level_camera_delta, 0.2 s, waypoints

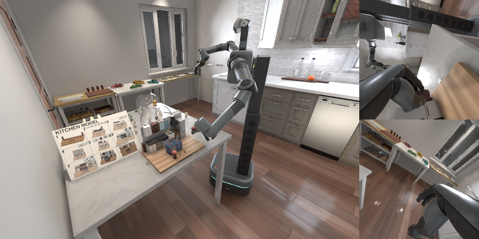R 193 324 1751, -1 100 1, -43 -1 90, 61, tips 16 8 124, 27 85 125, 6 86 124, -13 40 66. L 77 552 905, -54 70 48, -61 6 -79, 13, tips 17 -31 123, 25 -59 125, 6 -62 124, -14 -43 56. Base. Camera 1524, -2 45 89, 100 5 0

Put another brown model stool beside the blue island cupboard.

R499500498500500500501t500499500i500500500m500500500r500500499 L500501499500500500487t501487496i500506498m500508497r500500500 B557503564
